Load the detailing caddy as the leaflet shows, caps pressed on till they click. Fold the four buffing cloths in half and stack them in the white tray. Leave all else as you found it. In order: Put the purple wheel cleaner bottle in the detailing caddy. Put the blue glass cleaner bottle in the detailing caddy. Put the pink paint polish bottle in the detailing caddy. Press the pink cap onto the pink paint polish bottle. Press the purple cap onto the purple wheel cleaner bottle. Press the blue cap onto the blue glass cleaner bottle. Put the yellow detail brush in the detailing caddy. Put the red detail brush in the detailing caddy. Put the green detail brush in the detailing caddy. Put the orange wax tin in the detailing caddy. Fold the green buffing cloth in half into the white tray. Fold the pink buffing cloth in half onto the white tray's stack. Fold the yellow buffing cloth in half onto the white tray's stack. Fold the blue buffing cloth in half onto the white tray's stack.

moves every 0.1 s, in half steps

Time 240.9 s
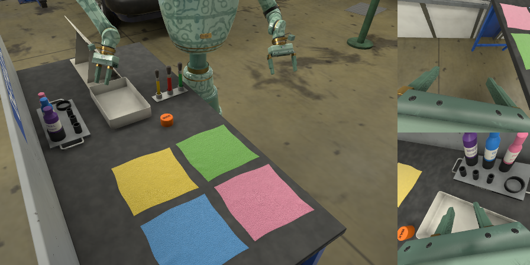C541 R391685549479580443408504540044e371581604 L607686577517576438404500473110e605648683

R562518536488474506500
R560518537490474508500
R558518536490474508500
R558516536488472506500
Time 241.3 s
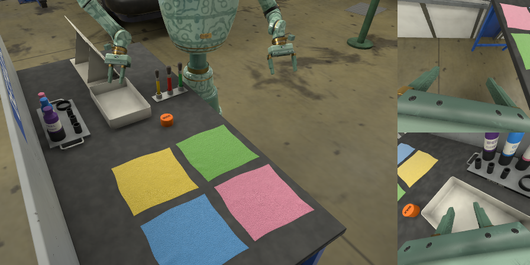C541 R406690558489573432402501518044e371590603 L607686577517576438404500473110e605648683

R558512539492472504500
R557512540496472502500
R559512544499470502500
R561510545500470500500
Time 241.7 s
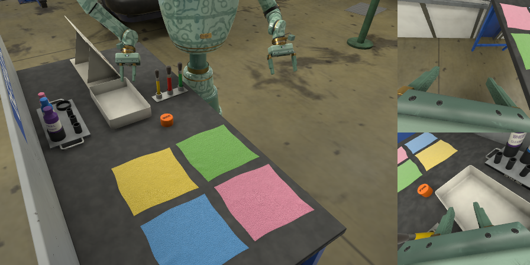C541 R419692567503571429400500496044e371597604 L607686577517576438404500473110e605648683

R560510547500470500500
R559510549500470500500
R555508546500472500500
R552508544500470500500
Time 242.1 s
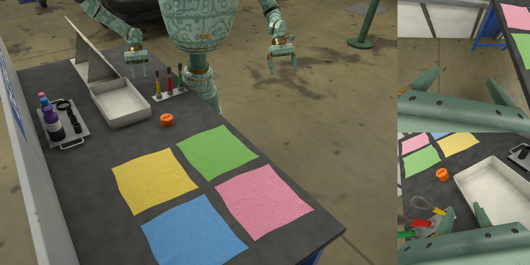C541 R432694577518571432404500474044e372603605 L607686577517576438404500473110e605648683

R551510543500470500500
R544512538500470500500
R539514532500470500500
R534516524500472500500
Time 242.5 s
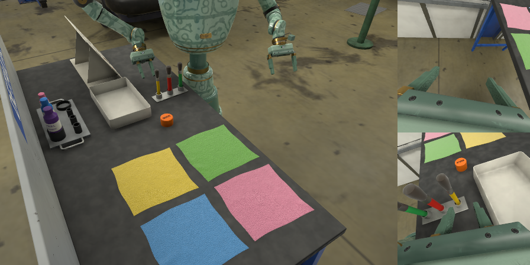C541 R441697585533570437412500453044e372607607 L607686577517576438404500473110e605648683

R535520503503482500500
R537520482503492500500
R532516476500498500500
R522510479
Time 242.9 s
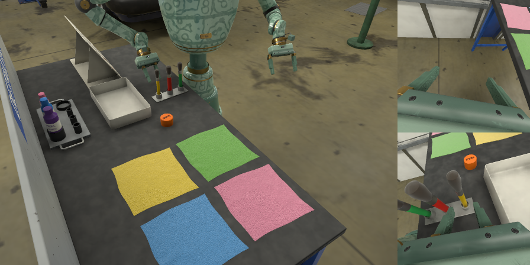C541 R448701582537571440415500447044e374613606 L607686577517576438404500473110e605648683

R511504488
hold
hold
R508504486
